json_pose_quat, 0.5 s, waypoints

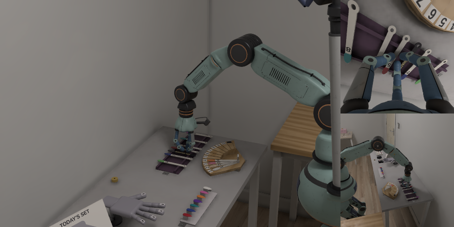R 579 -89 808, -1 5 -100, -4 100 5, 12, tips 0 -14 146, 12 7 146, -12 7 146. Base. Camera -230 1511 1753, 44 -80 -40, -88 -47 -3
{"arm": {"position": [0.579, -0.089, 0.808], "rotation": [0.003, 0.018, -1.000, -0.024], "gripper": 0.012, "thumb": [0.000, -0.014, 0.146], "index": [0.012, 0.007, 0.146], "middle": [-0.012, 0.007, 0.146]}, "base": [0.000, 0.000, 0.000]}

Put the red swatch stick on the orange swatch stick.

{"arm": {"gripper": 0.001, "thumb": [0.000, -0.006, 0.147], "index": [0.008, 0.005, 0.146], "middle": [-0.007, 0.004, 0.146]}}
